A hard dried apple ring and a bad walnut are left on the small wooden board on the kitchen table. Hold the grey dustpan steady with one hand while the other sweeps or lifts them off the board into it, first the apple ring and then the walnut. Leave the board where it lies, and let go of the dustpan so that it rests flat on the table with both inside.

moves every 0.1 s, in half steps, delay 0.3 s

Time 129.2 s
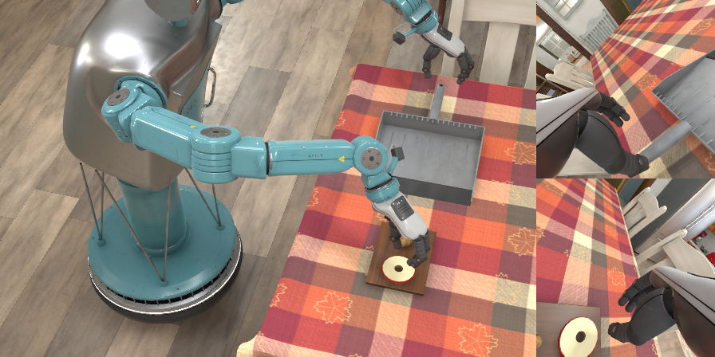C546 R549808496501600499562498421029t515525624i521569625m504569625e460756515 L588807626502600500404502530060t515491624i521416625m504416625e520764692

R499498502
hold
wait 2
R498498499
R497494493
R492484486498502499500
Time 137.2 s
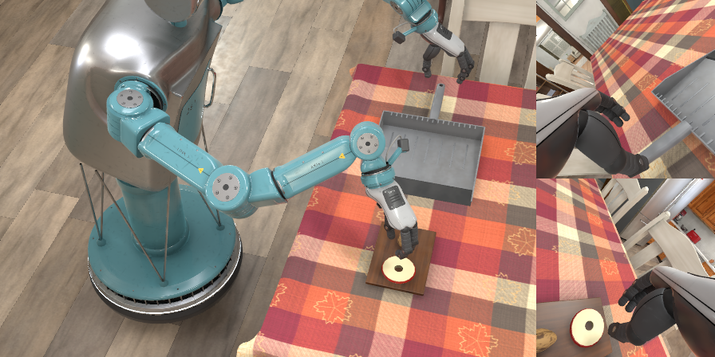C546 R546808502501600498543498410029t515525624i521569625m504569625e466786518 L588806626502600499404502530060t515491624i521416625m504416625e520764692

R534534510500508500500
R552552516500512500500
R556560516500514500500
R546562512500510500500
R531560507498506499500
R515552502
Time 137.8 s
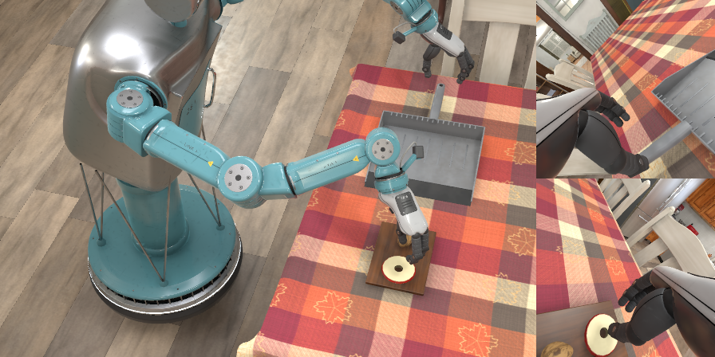C546 R553816504500600499537499407029t515525624i521569625m504569625e471786524 L588806626502600500404502530060t515491624i521416625m504416625e520764692

R503540499
R489522498
R476508492501498498500
R470500491501496498500
R468500492500496500500
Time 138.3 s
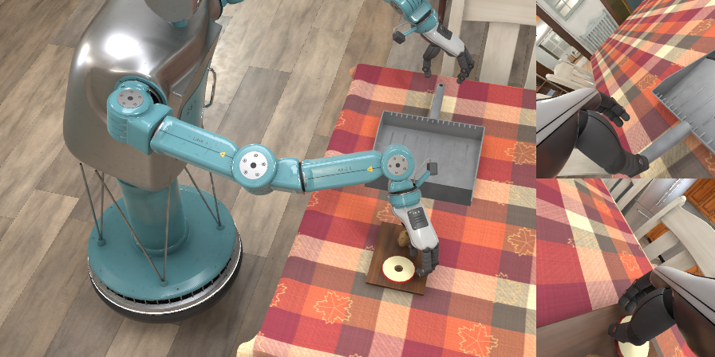C546 R559829505500600498533498406029t515525624i521569625m504569625e477788535 L588806626502600499404502530060t515491624i521416625m504416625e520764692

R468500492
R469500490502496501500
R469500490502496501500
R470500491500496500500e471506468
R472500492
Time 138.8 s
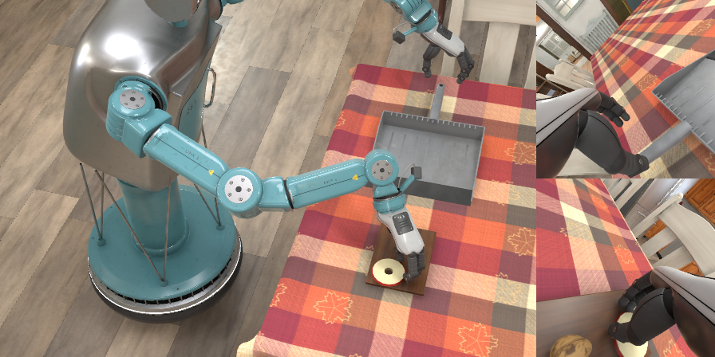C546 R551830503501600498536498407029t515525624i521569625m504569625e470794524 L588806626502600499404502530060t515491624i521416625m504416625e520764692

R475500494502498501500
R483500497501498503500
hold
R500500500500500500500
hold
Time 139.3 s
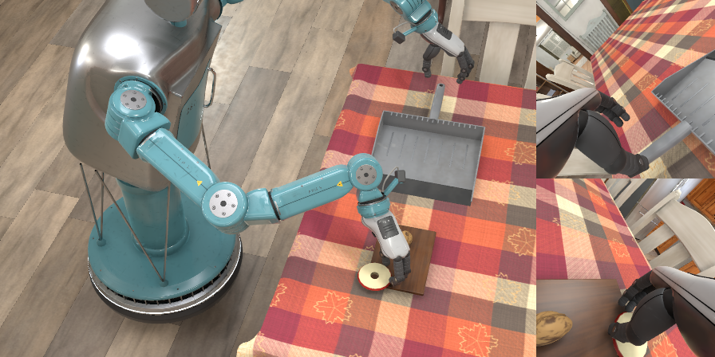C546 R544830501501600499538498408029t515525624i521569625m504569625e462796517 L588806626502600499404502530060t515491624i521416625m504416625e520764692

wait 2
R500496500t500497500i500503500m500502500 L498516499t500497500i500503500m500503500
R498492499t500492500i500508500m500508500 L498534499t500494500i500505500m500505500
R492490497t500486500i500513500m500513500 L498550499i500505500
R484492495t500483500i500517500m500517500 L498554499t500495500i500505500m500504500
R475496494t500482500i500518500m500518500 L498552499t500496500i500505500m500504500
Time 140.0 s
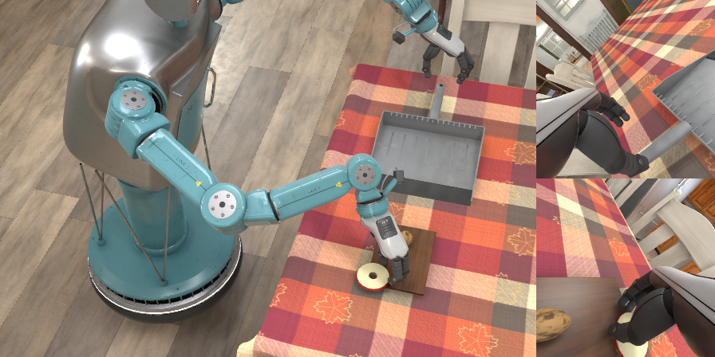C546 R543829501500600498539498408030t515524624i521570625m504570625e462797516 L588807625502600499404502530060t515491624i521416625m504416625e520764692

R471498494t500486500i500514500m500514500 L500546500t500496500i500505500m500504500
R473502495m500508500 L499536502t500496500i500505500m500504500
R476506497 L499526502t500496500i500505500m500504500e500502500
R485510498 L500516500t500496500i500505500m500504500
R490512496 Lt500496500i500505500m500504500
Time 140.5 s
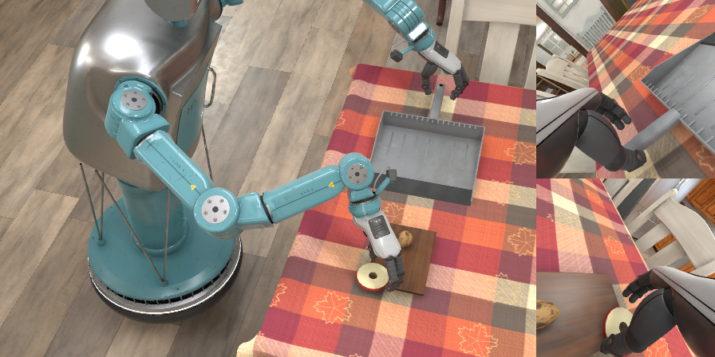C546 R539828500501600498539498408075t515502625i521593626m504592625e458797513 L587820625501600500404502530045t515483624i521424625m504423625e520771693

R496518500 Lt500496500i500505500m500504500
R500516500 Lt500496500i500505500m500504500
R500510500 Lt500496500i500505500m500504500
Lt500496500i500505500m500504500
Lt500495500i500505500m500504501
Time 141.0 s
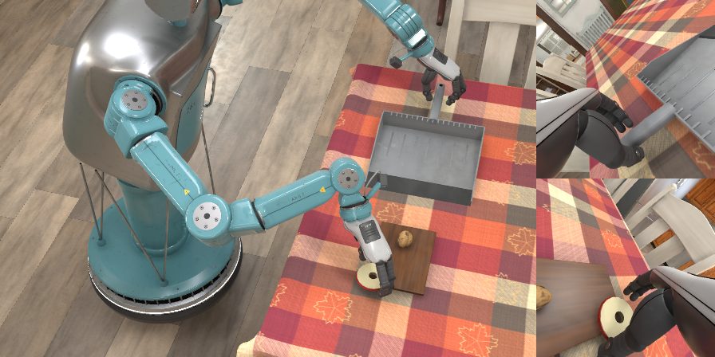C546 R535830499501600498539498408082t515498625i521595625m504595625e454799511 L587824625502600499404502530032t515478624i521432625m504429625e520771692

Lt500501500i500505500m500504501
Li500505500m500505500
Li500501500m500506500
Lm500506500
Lm500505500
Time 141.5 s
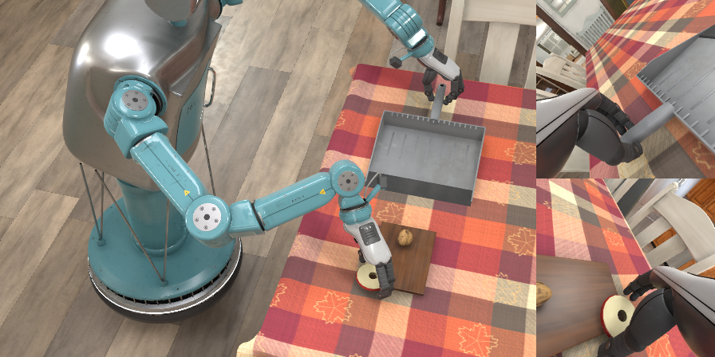C546 R535832499501600498539498408082t515498625i521595625m504595625e454800511 L587824625502600499404502530022t515474625i521439626m504435626e520771693

Lt500497500i500502500m500501500
L500502500t500492499i500505499m500501499
Lt501487497i500508497m500503498
Lt501485496i500509496m500505497
Li499508497
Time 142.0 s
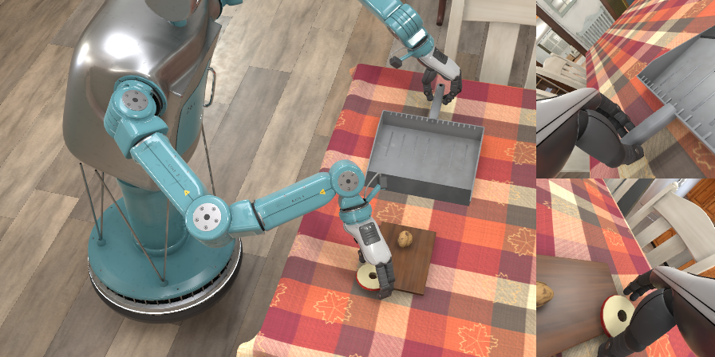C546 R535832499500600498539498408082t515498625i521595625m504595625e454800511 L587824625502600499404502530021t515477625i521440626m504442626e520771693

Lt501485497i499509498m500506498
Li499509497
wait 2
R500502500t500504500i500495500m500495500
R500504500
R500504500i500495500m500495500
Rt500503500i500495500m500495500
Rt500503500i500495500m500495500
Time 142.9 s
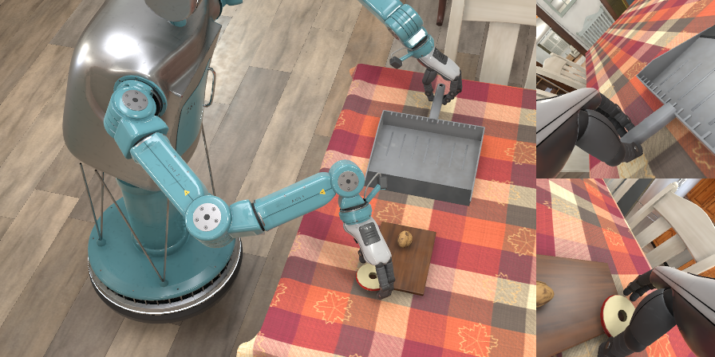C546 R535832499500600498539498408078t515500625i521593625m504593625e454800511 L587824625502600499404502530017t515474625i521442625m504442626e520771692

Rt500503500i500495500m500495500
Rt500503500i500495500m500495500
Rt500503500i500495500m500495500
Rt500499500i500500499m500499500
Rt500503500i500499500
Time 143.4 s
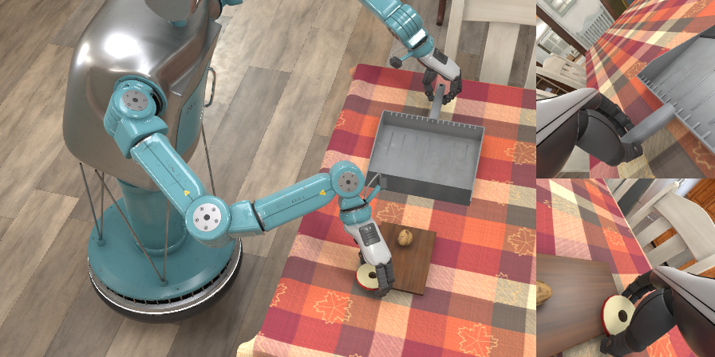C546 R535832499500600498539498408066t515504625i521586625m504586625e454800511 L587824625502600499404502530017t515474625i521442625m504442626e520771692

Rt500508500i500497500m500499499
Rt500512500i500494500m500497499
Rt500510500i500493500
Rt500511500i500492500m500495500
R500496500t500508500i500492500m500494500
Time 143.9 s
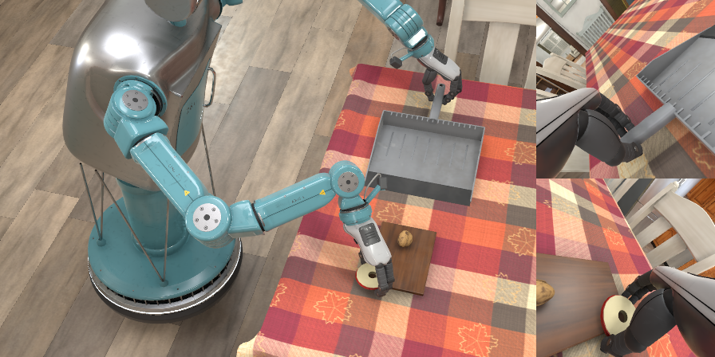C546 R535832499500600498539498408063t515506625i521584625m504584625e454800511 L587824625502600499404502530017t515474625i521442625m504442626e520771692

R500488500t501509499i500492499
R500470500t501509499i499492499m500496500
R501454503t501510499i499493499m500496500
R505436515500496500500t500508499i500494500m500494500
R510430530500490500500t500507499i500494500m500494500
